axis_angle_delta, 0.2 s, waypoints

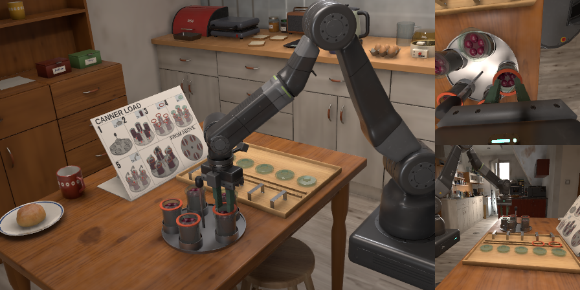R 456 287 867, 0 0 -100, -100 0 0, 31. Base. Camera -292 1112 1536, 62 -68 -40, -76 -65 -8

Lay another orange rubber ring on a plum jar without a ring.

position: 0.0 -0.1 -0.2; rotation: 1.00 -0.03 0.03 0.2; gripper: 3.5
base: 0.0 0.0 0.0
